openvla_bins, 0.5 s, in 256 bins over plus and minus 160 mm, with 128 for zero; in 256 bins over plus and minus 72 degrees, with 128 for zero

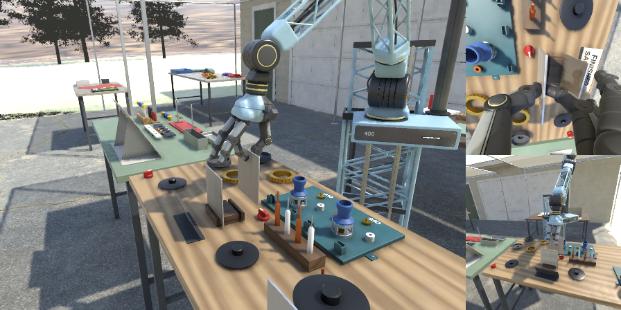R 45 -1 915, -11 95 29, -90 3 -44, 0, tips 0 -12 173, 30 97 176, 0 7 174, -30 95 176. Base. Camera 1362, -3 -94 -33

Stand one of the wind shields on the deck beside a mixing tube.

201 129 123 131 125 127 0 128 128 128 128 128 128 128 128 128 128 128 128 128 128 128
